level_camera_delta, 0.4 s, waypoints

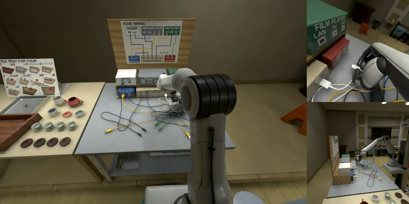R 192 616 691, -2 95 30, 100 -1 10, 2, tips 24 50 155, 26 83 157, 9 64 89, -14 61 80, -31 59 72. Base. Head -2 42. Camera 651, 0 67 74, 100 0 0

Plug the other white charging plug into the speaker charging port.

R500504510501499500498t501512495i502489495m500500500r499500499l501500500 B500500500
